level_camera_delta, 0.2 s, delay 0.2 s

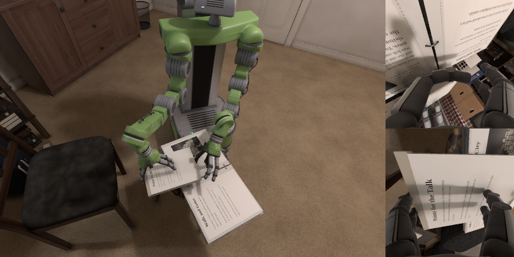R -126 865 437, 28 96 -9, 90 -23 36, 126, tips 18 -75 146, 18 74 147, -18 74 147, -18 -75 146. L 84 874 450, -33 68 -65, 39 -53 -75, 32, tips 18 69 147, 18 21 107, -18 -63 147, -18 58 147. Camera 1406, 3 78 63, 100 -4 0

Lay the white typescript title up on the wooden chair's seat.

R443500520500502499492t500519505i500500500m500500500r500520506 L429497513500498503501t500500500i500500500m500504501r500500500
